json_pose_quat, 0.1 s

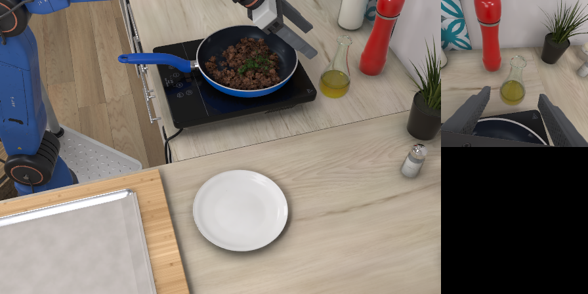R 969 301 1066, 64 36 -68, 49 -87 0, 84. Camera 1247 -604 1801, -31 55 -77, 87 49 0
{"arm": {"position": [0.969, 0.301, 1.066], "rotation": [0.102, -0.887, -0.229, -0.387], "gripper": 0.084}}

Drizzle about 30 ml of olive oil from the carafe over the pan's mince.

{"arm": {"position": [0.980, 0.307, 1.059]}}
